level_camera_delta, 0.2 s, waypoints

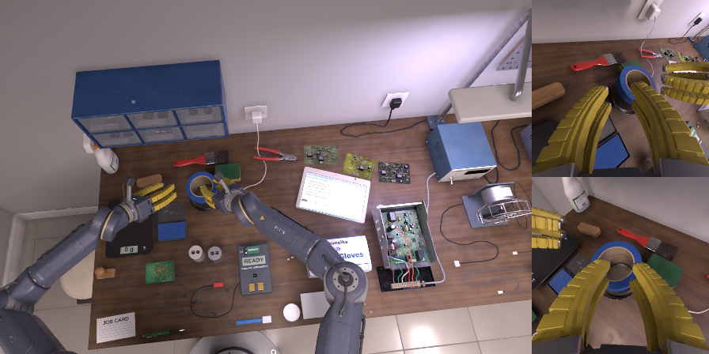R -190 1160 432, -60 61 52, 75 20 62, 32. L -333 1147 419, 55 53 64, 82 -48 -31, 32. Camera 1312, 0 93 38, 100 0 0

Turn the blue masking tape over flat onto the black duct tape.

R467497491502490486522 L495488487493496493514
